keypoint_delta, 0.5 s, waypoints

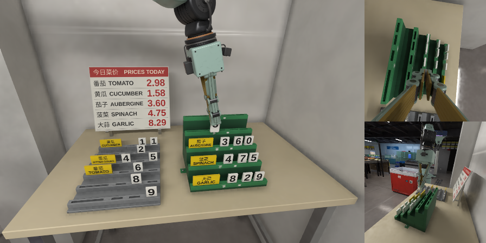R 115 244 567, 25 97 2, 12 -1 -99, 5. Base. Camera 456, 1 41 91, 100 -1 0

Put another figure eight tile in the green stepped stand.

R599489554506499497505499506 B500500500
